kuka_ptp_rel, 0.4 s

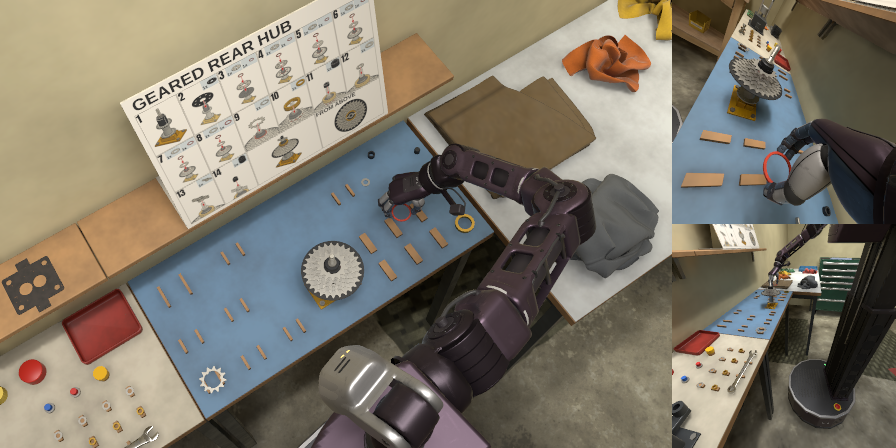R joints 29 79 -64 81 132 -39 -81, 388 -399 899, -1 3 -100, 65 76 2, 37, tips 12 14 105, 20 64 105, 5 64 105, -8 35 51, -18 34 46. Torso joints 785. Base. Camera 14 114 2256, 30 -26 -92, -67 -74 -1

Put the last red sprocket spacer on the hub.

PTP_REL {A1 6.10, A2 4.19, A3 -0.89, A4 20.53, A5 -19.18, A6 4.20, A7 28.72}
GRIP(22.4)
